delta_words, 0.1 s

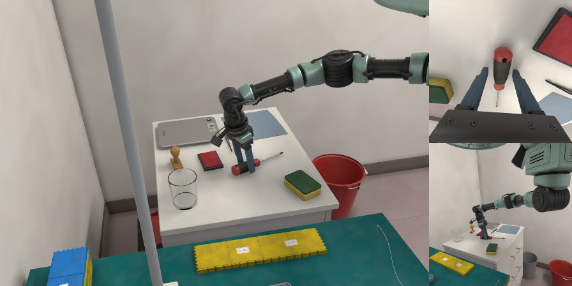R 64 719 993, 17 98 11, -55 0 84, 49. Camera 742, -3 54 84, 100 5 0

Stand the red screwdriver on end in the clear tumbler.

R down 4 tipaway 0
